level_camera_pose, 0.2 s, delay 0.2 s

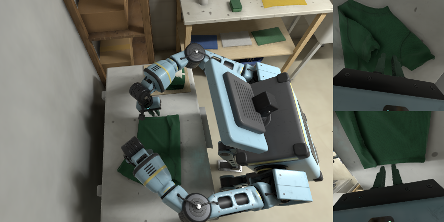R -82 1034 545, 27 96 0, -96 27 -1, 18. L -124 1033 287, 12 99 0, -99 12 -1, 18. Base. Camera 1940, -2 88 48, 100 3 0
R479758386527596500404527499018 L469758322512599500401512499018 B500500500

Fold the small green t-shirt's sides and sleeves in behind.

R476759386523597500403523499021 L464758321508600500400508499021
